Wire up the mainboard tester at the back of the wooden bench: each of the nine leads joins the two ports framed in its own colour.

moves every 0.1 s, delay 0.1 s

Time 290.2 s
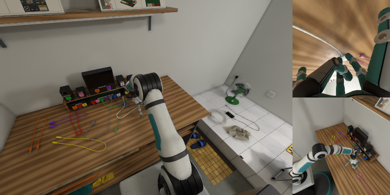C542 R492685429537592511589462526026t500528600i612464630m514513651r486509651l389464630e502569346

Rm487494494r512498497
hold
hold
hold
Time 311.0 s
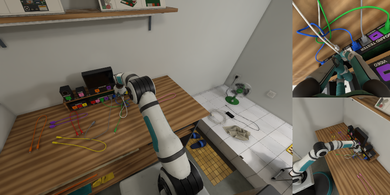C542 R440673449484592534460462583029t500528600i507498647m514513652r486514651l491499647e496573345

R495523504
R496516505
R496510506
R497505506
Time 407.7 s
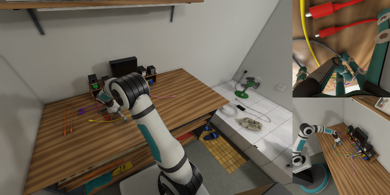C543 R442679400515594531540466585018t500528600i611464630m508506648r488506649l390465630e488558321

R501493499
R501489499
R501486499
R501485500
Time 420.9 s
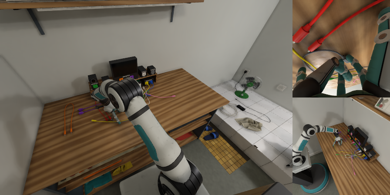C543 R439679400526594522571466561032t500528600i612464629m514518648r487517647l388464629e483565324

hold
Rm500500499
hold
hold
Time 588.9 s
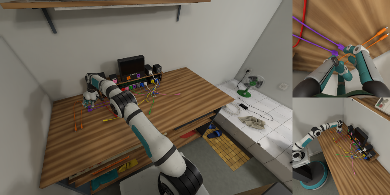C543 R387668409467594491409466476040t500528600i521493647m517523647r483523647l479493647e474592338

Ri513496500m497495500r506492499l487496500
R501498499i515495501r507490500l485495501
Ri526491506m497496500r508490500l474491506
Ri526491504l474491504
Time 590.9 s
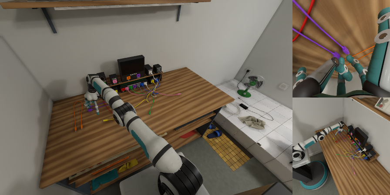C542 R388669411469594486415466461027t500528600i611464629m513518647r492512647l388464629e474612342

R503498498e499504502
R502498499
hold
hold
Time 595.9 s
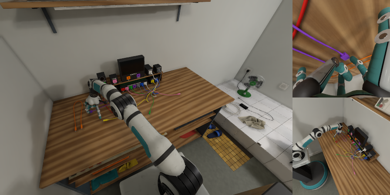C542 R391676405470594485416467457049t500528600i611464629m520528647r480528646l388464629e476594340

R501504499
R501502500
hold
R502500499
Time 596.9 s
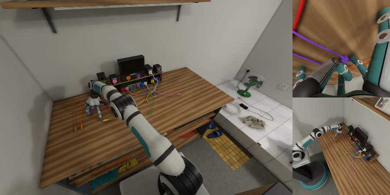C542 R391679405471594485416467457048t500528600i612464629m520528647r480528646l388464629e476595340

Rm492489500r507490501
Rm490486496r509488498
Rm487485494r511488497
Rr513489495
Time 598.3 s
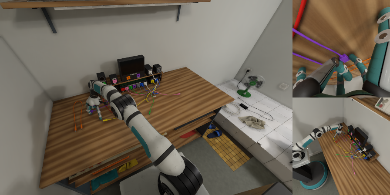C542 R391678405470594485416467457042t500528600i612464629m522521648r480521649l388464629e475595340

Rm499499502r494506504
Rm497498501r503498502
Rm495497500r507493500
Rm493496499r507493498
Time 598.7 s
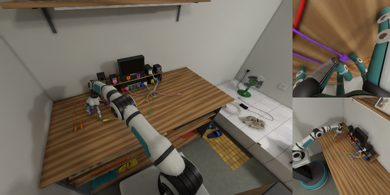C542 R391678405471594485416467457050t500528600i612464629m524523650r474528652l388464629e475595340

Rm492496499r507493498
Rm495497498r509490496
Rm498498498r509490496
Rm503500499r507491496
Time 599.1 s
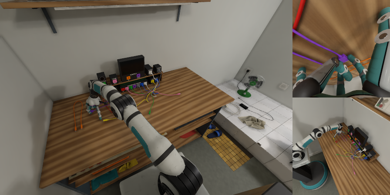C542 R391678405471594485416467457038t500528600i612464629m517520649r482521649l388464629e475595340

Rm507503500r504494498
Rm510506501r500498500
Rm508506502r495504502
Rm501502501r490509504
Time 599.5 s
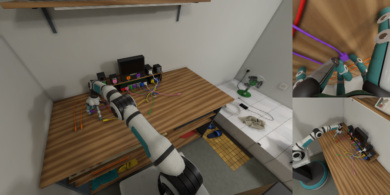C542 R391678405471594485416467457040t500528600i612464629m525523649r485516648l388464629e475595340

Rm496499500r486513504
R502499499500502500500r484516504
R505497499500505500500r487514503
R509496500500507500500m498499500r497506501
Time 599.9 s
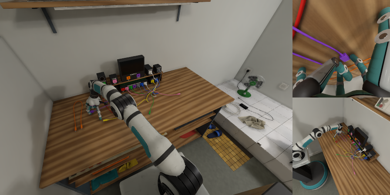C542 R391678405470594486415467458050t500528600i612464629m524523649r474527652l388464629e476594340

R513496501500508500500m497501499r508496497
R511498501500505499500m497502499r510495497
R505498500500502499500m498503498r509495496
Rr506497496
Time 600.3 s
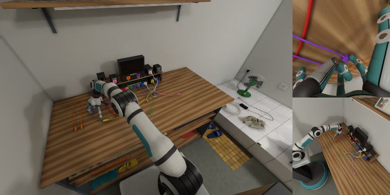C542 R395677405470595489412468466048t500528600i612464629m520524648r476529650l388464629e478588339

R501499499
Rm501503499r500501498
hold
hold
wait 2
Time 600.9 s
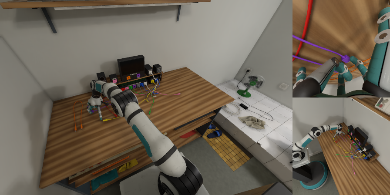C542 R395677405470595489411468466049t500528600i612464629m521528646r479528647l388464629e478588339

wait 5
R501500500500501501500
R501501500
R502501499
R502501499
hold
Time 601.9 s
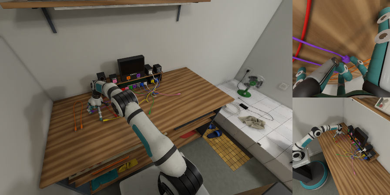C542 R395678405469595489411467467049t500528600i612464629m521528646r479528647l388464629e478587339

hold
hold
Rm493491502r507491502
hold
Rm493491501r507490501
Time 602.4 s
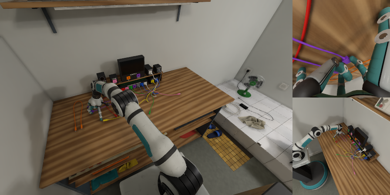C542 R395679405469595489411467467047t500528600i612464629m520527647r480527647l388464629e478588339

Rm491488498r509488498
Rm490488498r510487497
Rm488489497r513487495
Rm485490495r512491495
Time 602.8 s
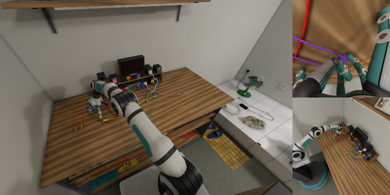C543 R393679404469594489412467467034t500528600i612464629m516517650r484516650l388464629e476589337

Rr512496496
Rr511500498
R502503500
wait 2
R502502500
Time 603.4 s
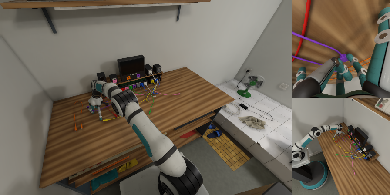C543 R393679404469594489412467467031t500528600i612464629m516516651r484513649l388464629e476589337

R502501500
R502500500
R502499500
R502498499
R502496499
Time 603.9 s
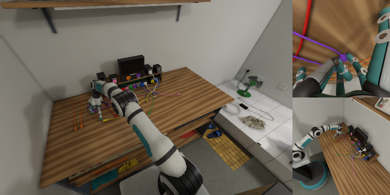C542 R395677406469594489411467467031t500528600i612464629m515515651r484513650l388464629e478587339

R501494499
R501492499
R501489499
R501487500
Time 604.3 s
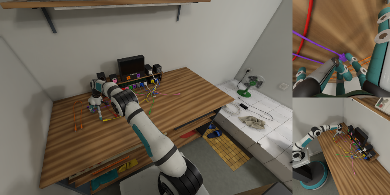C542 R395676405469595489411467467029t500528600i612464629m514511649r483514651l388464629e478586338

R501487500
R501488499
R501492499
hold
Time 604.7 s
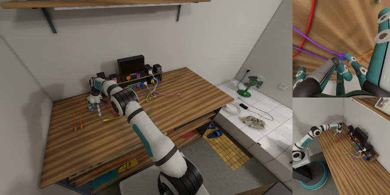C542 R395671405469595489411467467029t500528600i612464629m513509648r482516651l388464629e479584338

hold
hold
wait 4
R502501500499500505500
R503504500497500510500
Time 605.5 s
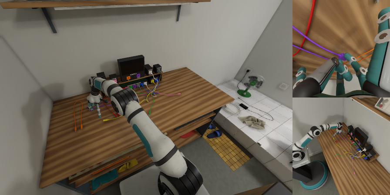C542 R395670405469595489411467467029t500528600i612464629m513509648r482516651l388464629e479584338

R504509501496500511500
R503513500496500510500
R502512500498500507500
R501508499499500503500
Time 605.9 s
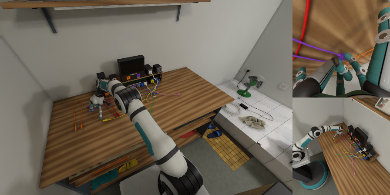C542 R395675406455588484418452470029t500528600i612464629m513508648r482516651l388464629e482583340

R501504499
R502503499
hold
R501501500
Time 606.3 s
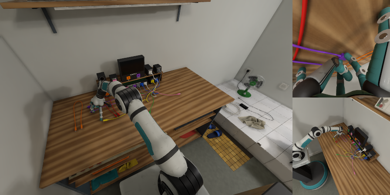C542 R395677405454587483418451470029t500528600i612464629m513508648r483517651l388464629e482584341

R501501500r512495495
Ri499500501m488500497r512494496
hold
hold
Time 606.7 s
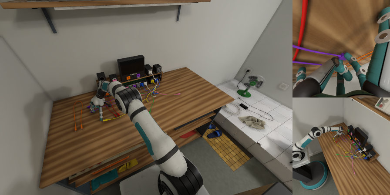C542 R395677406454587483418451470029t500528600i612464629m513508648r483517651l388464629e482585341

Rm504506500r504505497
Ri498500501m507509500r503512498
Ri497500502m507510500r504516498
Ri495500503m505509500r506510497l501500501
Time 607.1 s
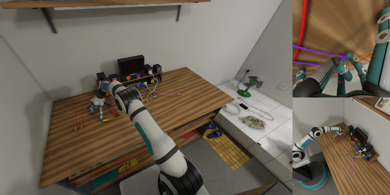C542 R395677406454587483418451470034t500528600i612464629m517511648r484522650l388464629e482585341

Rm500501500r503494496l502500501
Ri496499502m497496500r501487497l503500501
hold
hold
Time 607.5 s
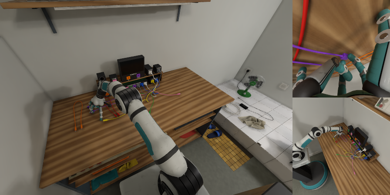C542 R395677406454587483418451470035t500528600i609465631m519516648r489522646l391465631e482585341

Ri504499497m497496500r500496500l496498497
Ri507498495r499497501l493497495
Rr499495501
Ri504499497m496496500r499494501l498499498
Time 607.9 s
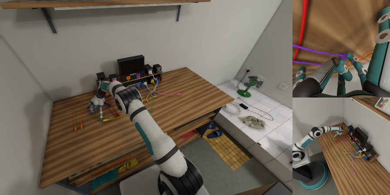C543 R393679404454587483418451470031t500528600i612464629m517513649r488518647l388463629e480586339

Ri498500501m495496499r500493500l502501501
R501498499501500497500i496501502m494496498r502494498l503501502
R501495499502499494500
R501493500503496492500
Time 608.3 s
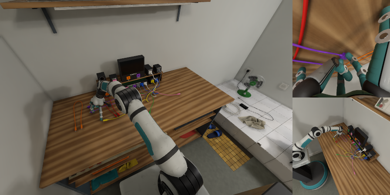C543 R393678404456588484417453469028t500528600i611464630m516510649r486515648l389464629e480586339

R500493500504493492500i502499498m501503500r503503498
R500493501504491492500i503499498m503507501r506506497
R500495501503492493500m504510502r508509497
R500497500502495496500m502510501r509507496
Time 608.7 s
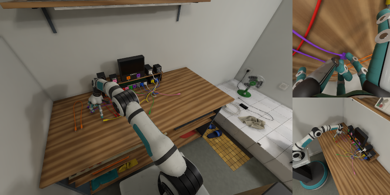C542 R395674406469594485416465458031t500528600i610464630m517512648r487518646l389464629e479588340

Rm499506501r505502498
Rm496500499r497497501
Rm495497498r494495503
hold
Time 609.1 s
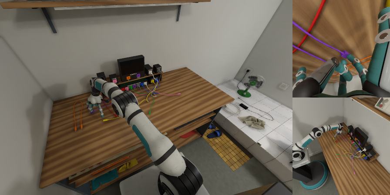C542 R395674406471595485417468455034t500528600i611464629m517519649r493521644l389464629e478591340

Rm497499498r498497501
hold
R501498499
R501497499
hold
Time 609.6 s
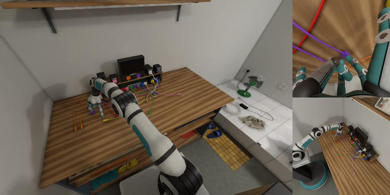C542 R395674406471595485417467455030t500528600i611464629m512516647r489517646l389464629e478590340

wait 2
Rm508511500r491511500
hold
Rm507510500
hold
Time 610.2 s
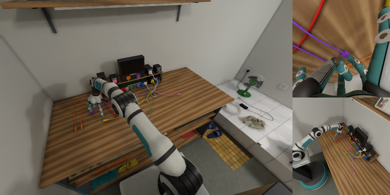C542 R395674406471595485417467455040t500528600i611464629m517523646r483523646l389464629e478590340

hold
hold
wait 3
R503502501499492501500
R504505502499486501500
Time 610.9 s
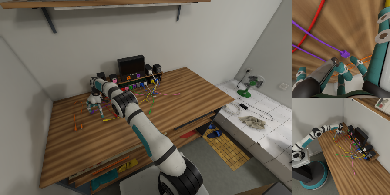C542 R395674406471595485417467455048t500528600i611464629m520528647r480528646l389464629e478590340

R504508502500490500500
R502507500
R501505499
R501504499
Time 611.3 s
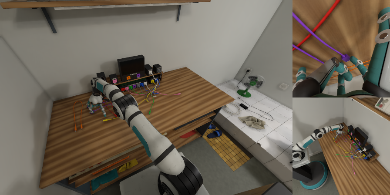C542 R396677407473594481424467445048t500528600i611464629m520528647r480528646l389464629e477597342

R501502499
R502501499
hold
hold
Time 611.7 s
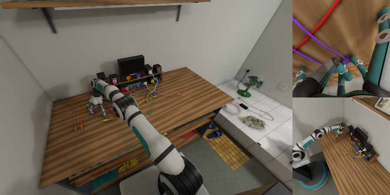C542 R396679407473594481423467445048t500528600i612464629m520528647r480528646l389464629e477598342

hold
Rm492489501r508489501
hold
Ri501501500m493490500r507490500
Rm491489497r508490498
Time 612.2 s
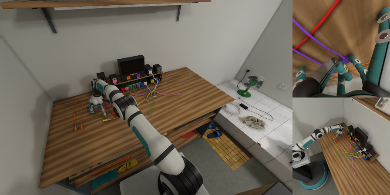C542 R396678407473594481423467445039t500528600i612464629m517522649r483521649l389464629e477598342

Rm488487494r512488494
Ri499500500r516488492
R502502500r519489490
Rm489493495r522493489
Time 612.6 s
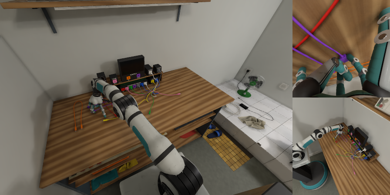C543 R394680405473594481424466445030t500528600i612465629m516515648r485512647l389464629e475599340

Rr522499490
Ri501499499r519504492
hold
hold
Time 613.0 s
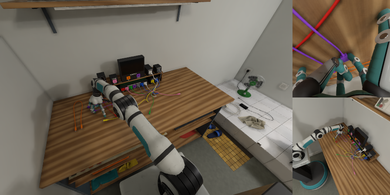C542 R395678407473594481423466445030t500528600i610464630m519514648r488511644l389464629e477598342

hold
R502502499
R502501499
R502500499
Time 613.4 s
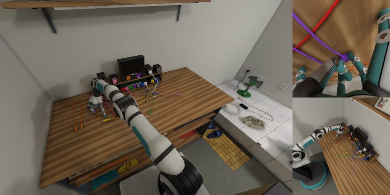C542 R395678407473594481423466445032t500528600i611464630m520513648r488516645l389464629e477598342

hold
R502499499
R502498499
hold
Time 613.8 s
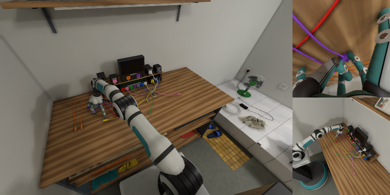C542 R396678407473594481423467445031t500528600i611464630m521512648r489517645l389464629e477598342

hold
Rr496499503
Rr495498504
R501497499r496495503
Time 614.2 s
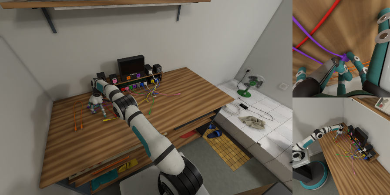C542 R396678407473594481423467445031t500528600i611464630m518510647r486517647l389464629e477598342

R501496499r503495501
R501495499r512494497
R502493499r517496494
R502491499
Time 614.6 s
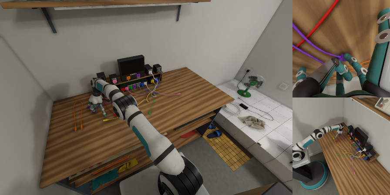C542 R396677407473594481423467445029t500528600i611464630m512508645r480516651l389464629e477597342

R502489500
R501489500m490502498r511496495
R501489499
R501491498r510494495
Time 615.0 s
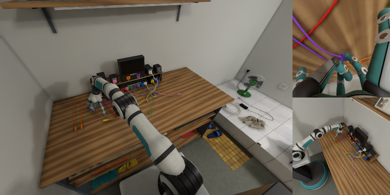C542 R396672407473594481423467445028t500528600i611464630m514507645r484517649l389464629e477596341

R501494499
Rm491503499r510493495
hold
R502498499
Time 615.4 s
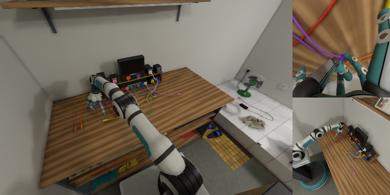C542 R396671407473594481423467445028t500528600i611464630m514507645r483517649l389464629e477595341

R502498499
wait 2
Ri488504509l507502506
Ri478507515l519506514
Ri476508514l524508515
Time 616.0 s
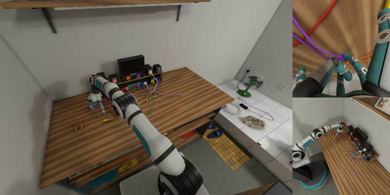C542 R396671407473594481423467445028t500528600i611464630m514507645r483516649l389464629e477595341

Ri475508512l525508513
Ri474509509l526509510
Ri473509506l527509507
Ri473509504l527509505
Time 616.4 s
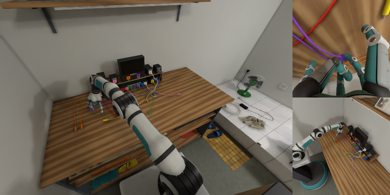C542 R396671407473594481423467445028t500528600i580474648m514507645r483516649l418473647e477595341

Ri473509501l525508503
Ri473508498l521507502
Ri475508497l519506501
Ri478507497l519506500
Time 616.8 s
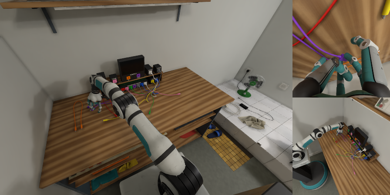C542 R396671407473594481423467445028t500528600i547485651m514507645r483516649l448483652e477595341

hold
Ri493502498l503501497
Ri493502498l519506496
Rl518506497
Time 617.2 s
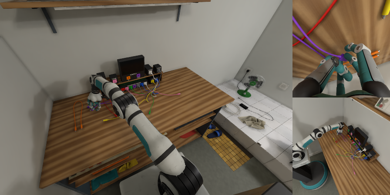C542 R396671407473594481423467445028t500528600i527491648m514507645r483516649l464488652e477595341

Rl515505498
Rl514505497
hold
hold
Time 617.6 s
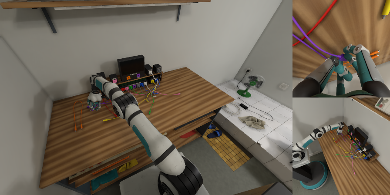C542 R396671407473594481423467445028t500528600i522493646m514507645r483516649l480494649e477595341

Rl508503496
hold
hold
hold
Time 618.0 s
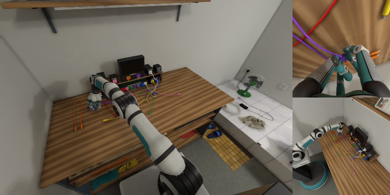C542 R396671407473594481423467445029t500528600i522493646m515509646r484515648l487496648e477595341

hold
Ri494502500l506502499
Ri489504500l512504497
Ri489504499
